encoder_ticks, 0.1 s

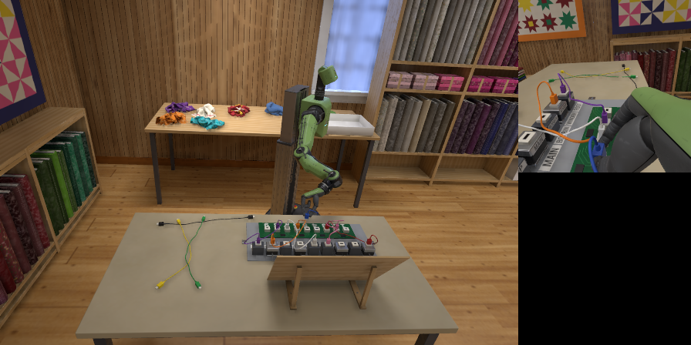R joints 22 64 54 -92 135, 319 -816 941, 15 -62 -77, -92 -37 11, 6, tips 14 31 124, 16 59 126, 7 45 63, -10 43 56. Torso joints 650. Base. Camera 651 -2012 1801, -39 79 -47, 88 47 6
2297,2779,2667,1004,3584,6,14,31,124,16,59,126,7,45,63,-10,43,56,650,0,0,2048

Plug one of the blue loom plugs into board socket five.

2227,2772,2724,1004,3647,0,16,43,121,18,45,121,7,45,63,-10,42,56,650,0,0,2048
